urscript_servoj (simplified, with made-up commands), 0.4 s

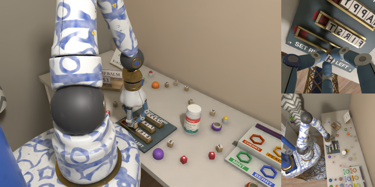R joints -31 30 -29 141 48 18 71, 350 22 793, 0 -1 -100, -37 -93 1, 12, tips 0 -12 145, 14 6 146, -14 6 146. Torso joints 507. Base. Camera -235 -273 1361, 75 34 -56, 42 -91 0
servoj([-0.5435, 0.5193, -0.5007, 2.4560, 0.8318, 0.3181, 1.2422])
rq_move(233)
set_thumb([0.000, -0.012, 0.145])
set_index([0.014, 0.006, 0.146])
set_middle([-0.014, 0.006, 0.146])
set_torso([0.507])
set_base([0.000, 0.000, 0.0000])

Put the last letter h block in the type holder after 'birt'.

servoj([-0.4708, 0.5701, -0.4153, 2.4452, 0.9082, 0.2686, 1.1974])
rq_move(255)
set_thumb([0.000, -0.011, 0.144])
set_index([0.008, 0.005, 0.143])
set_middle([-0.008, 0.005, 0.143])
